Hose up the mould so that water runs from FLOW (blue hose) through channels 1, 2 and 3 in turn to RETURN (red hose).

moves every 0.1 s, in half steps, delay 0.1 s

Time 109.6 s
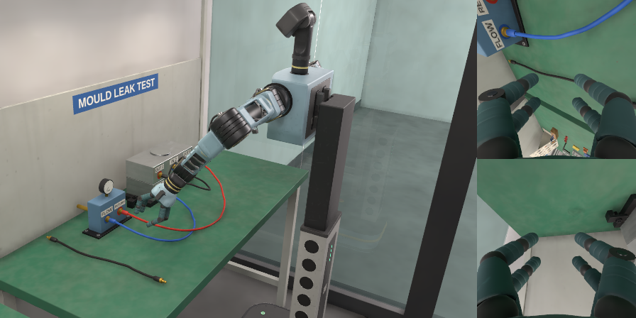C523 R511692790452580536441500419045t519469631i519531631m481530631r481469631e600613793 L440706596441580493575552459045t518530631i519469631m481470631r481530631e507609557

R559482603513516501500e549498487 L511518465524456502500e508506497
R549486581510514500500e550496484 L511518465523456501500
R535490559 L509518464522456499500
R522494534503506500500 L510520463522456496500
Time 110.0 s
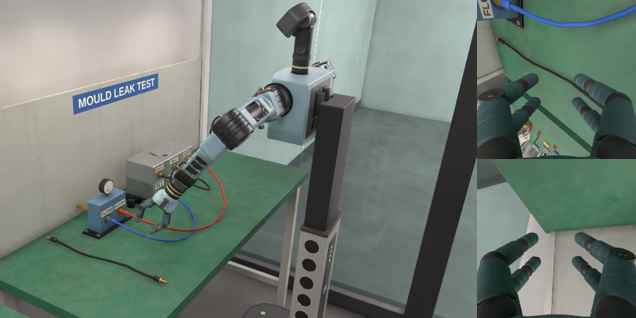C523 R519690805455578544435505424045t519469631i519531631m481530631r481469631e611612790 L441709591441580490581556483045t518530631i519469631m481470631r481530631e508609557

L510520463522456496500
L507518463521456495500
L509516464521458492500
L509516464522458489500
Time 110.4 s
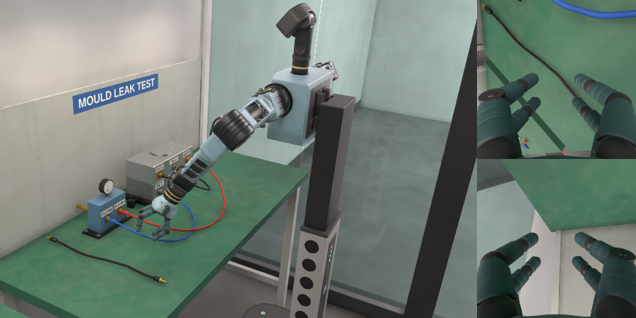C523 R521689809456577546433505426045t519469631i519531631m481530631r481469631e614612789 L443712585447584485583555514045t518530631i519469631m481470631r481530631e509610557

L509516464521458488500
L507516463519458486500
L507516463520458483500
R502500499 L507516463519458482500
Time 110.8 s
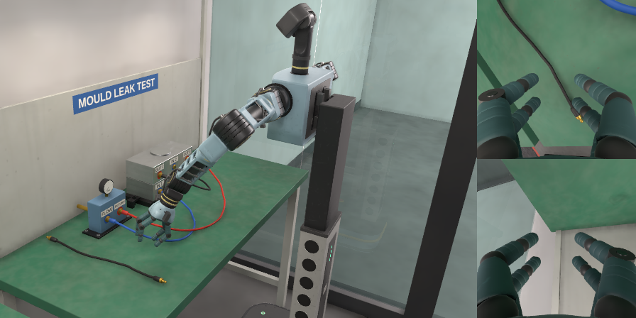C523 R522689809456577546433505426045t519469631i519531631m481530631r481469631e614612789 L444715579457589484580546539045t518530631i519469631m481470631r481530631e509610556

L506518464519458479500
L506518464519460479500
L506516464519460479500
L507516463518460477500
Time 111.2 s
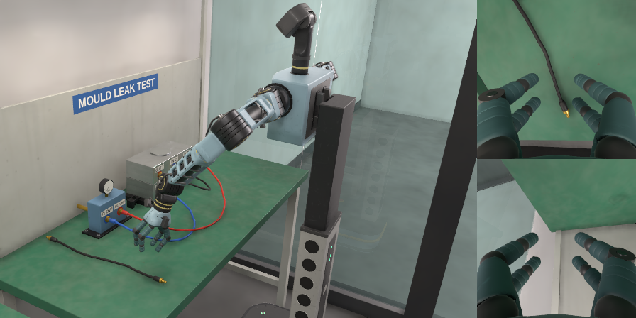C523 R521689809456577546433505426045t519469631i519531631m481530631r481469631e614612789 L445718573470594485574533559045t518530631i519469631m481470631r481530631e507610557

L507516463520460476500
L507518463520462476500
L507518465518462477500
L507518468516464478500
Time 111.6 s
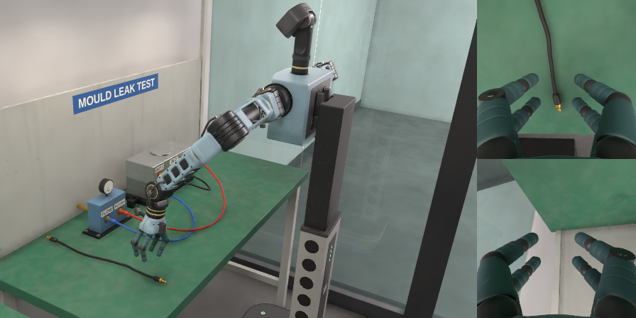C523 R521689809456577546433505426045t519469631i519531631m481530631r481469631e614612789 L446722566487599492560514579045t518530631i519469631m481470631r481530631e505611558

L506514471516468481500
L505510476512476486500
L504506485509482491500
L504504492
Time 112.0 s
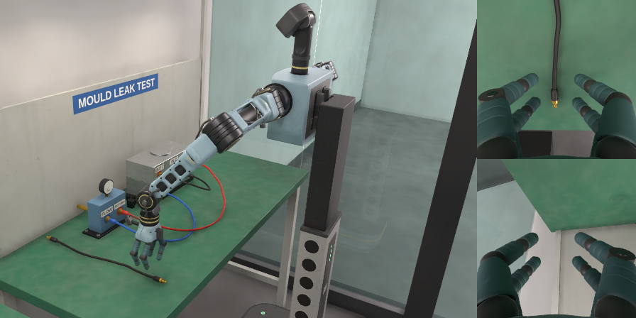C523 R521689809456577546433505426045t519469631i519531631m481530631r481469631e614612789 L447724562497600498547503588045t518530631i519469631m481470631r481530631e501613560

hold
hold
L502498499
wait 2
L499512498500502500500t500495500i500505500m500505500r500495500
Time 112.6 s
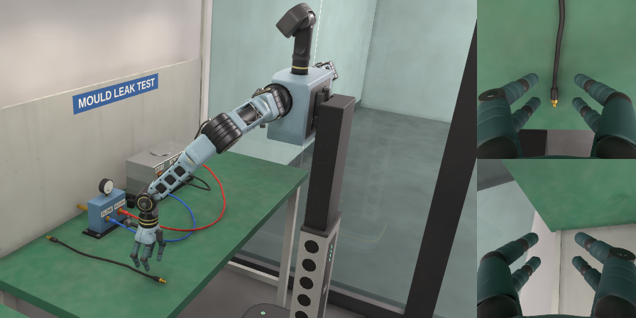C523 R521689809456577546433505426045t519469631i519531631m481530631r481469631e614612789 L448725561499600500544500590045t518530631i519469631m481470631r481530631e501614561

L496528498500506500500
L496546498500508500500t500495500i500505500m500505500r500495500
L496554498500508500500t500495500i500505500m500505500r500495500
L497550500t500496500i500505500m500505500r500495500
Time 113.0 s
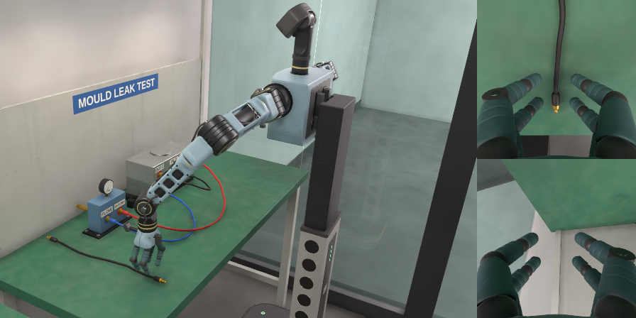C523 R522689809456577546433505426045t519469631i519531631m481530631r481469631e614612789 L447729561500600500546500589036t518525631i519473631m481474631r481526631e498616563

L500540500t500496499i500506499m500506499r500494499
L500530500t500485495i500522492m500522492r500478492
L503522500t500494499i500509498m500509498r500491498
L503512500500500500500t500503501i500496501m500496501r500504501
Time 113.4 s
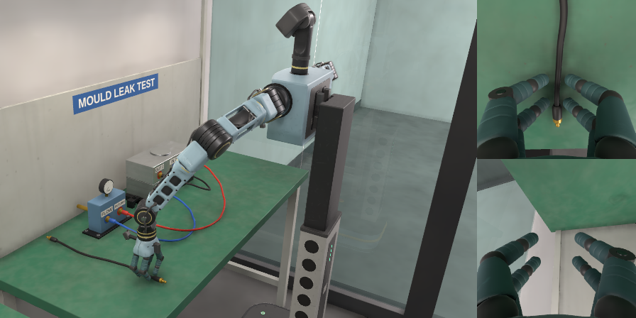C523 R521689809456577546433506426045t519469631i519531631m481530631r481469631e614612789 L446737561500600500547500588011t518514629i519487628m481487628r481513628e494621567

Lt500508503r500511504
L502502499i500492503m500490503r500510503
Lt500505502i500496502
Lt500505501i500497501
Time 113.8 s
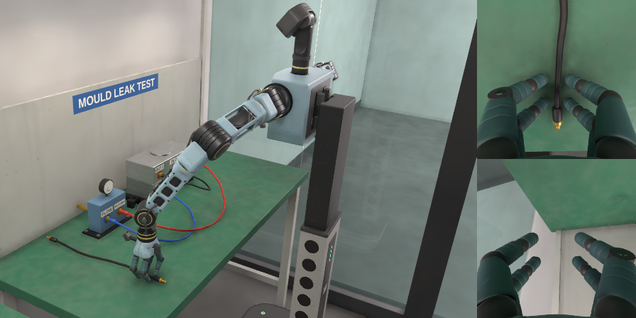C523 R522689809456577546433505426045t519469631i519531631m481530631r481469631e614612789 L446737561500600500548500588022t518518630i519481630m481481630r481519630e493622567

Li500497501m500496501r500504501
Lt500496501i500504501m500503501r500497501
Lt500496500r500496500
Lt500495500i500505500m500504500r500495500
Lt500494500i500506500m500506500r500495500
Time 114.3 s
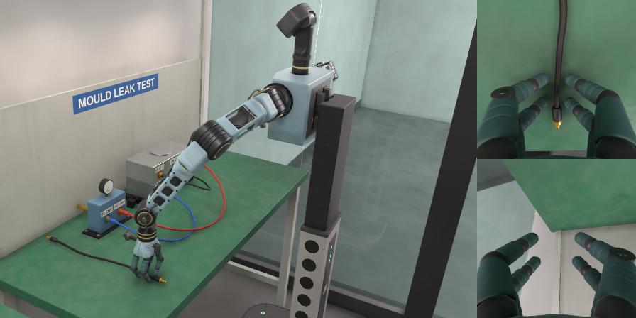C523 R522689810456577546433505426045t519469631i519531631m481530631r481469631e614612789 L446737561500600500548500588019t518517631i519483631m481481631r481518631e493622567

Lt500495500i500506500r500495500
Lt500495500m500505500r500495500
Lt500494500i500506500m500505500r500495500
Lt500495500i500506500m500505500r500495500
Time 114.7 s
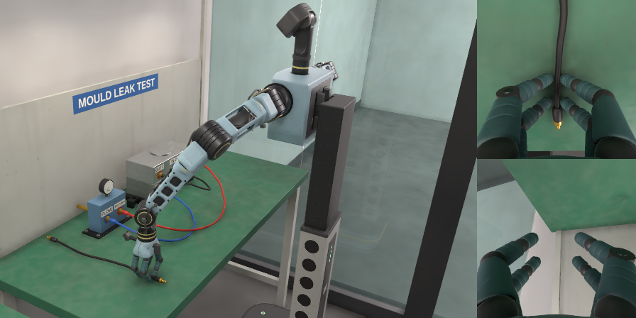C523 R522689810456577546433505426045t519469631i519531631m481530631r481469631e614612789 L446737561500600500548500588008t518512631i519488631m481486631r481513631e493622567

Lt500495500i500506500m500505500r500495500
Lt500494500i500507500m500506500r500495500
Lt500493499i500508499m500507499r500494499
Lt500496499i500509499m500508499r500493499
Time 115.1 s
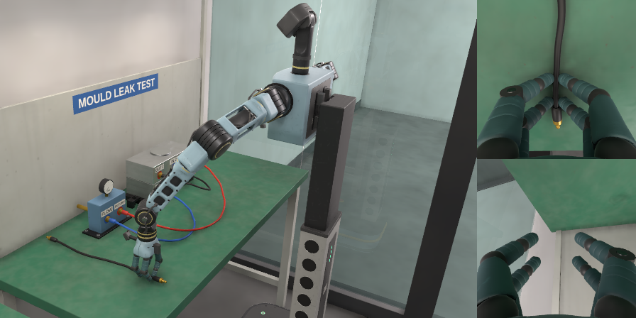C523 R522689810456577546433505426045t519469631i519531631m481530631r481469631e614612789 L446737561499600500548500588004t518510633i519489633m481488632r481510632e494622567

Lt500495498i500506498m500504498r500496498
Lt500482491i500525487m500524488r500477488
Lt500470481i500541470m500540471r500460471
Lt500462471i500549453m500549455r500452455
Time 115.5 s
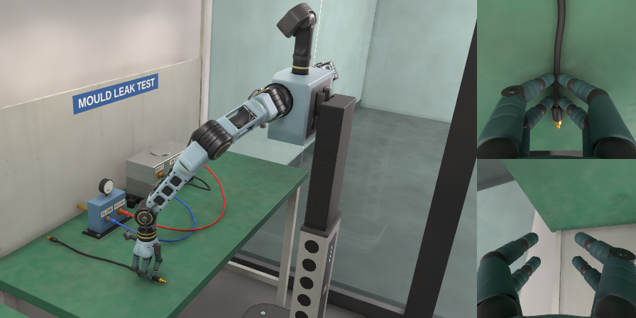C523 R522689810456577546433505426045t519469631i519531631m481530631r481469631e614612789 L446737561499600500548500588003t518509633i519490633m481489633r481510632e494622567

L503498500
L503482500m500548455
L503466500500508500500
L504450502500518500500
